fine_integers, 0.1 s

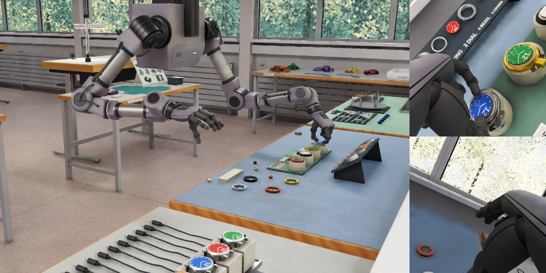R 363 -300 190, 61 13 -78, 79 -16 59, 96, tips 15 -12 123, 26 105 124, 5 106 125, -16 106 122, -40 102 103. L 578 312 45, 0 0 -100, -92 40 0, 18, tips 15 -24 109, 23 -68 109, 5 -45 63, -12 -43 55, -28 -40 51. Base. Camera 1129 -1619 563, -49 83 -24, 86 51 1
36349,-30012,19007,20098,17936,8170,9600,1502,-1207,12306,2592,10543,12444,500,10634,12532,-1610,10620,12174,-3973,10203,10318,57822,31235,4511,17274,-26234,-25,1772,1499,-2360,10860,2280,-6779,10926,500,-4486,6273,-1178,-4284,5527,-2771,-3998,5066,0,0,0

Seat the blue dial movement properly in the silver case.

36344,-30021,19008,20096,17937,8168,9600,1499,-1201,12307,2591,10539,12445,500,10631,12533,-1610,10615,12175,-3972,10200,10320,57797,31229,4438,17265,-26239,-25,286,1599,-2661,10759,2280,-6479,10826,500,-4406,6332,-1156,-4203,5591,-2745,-3984,5093,-2,1,0
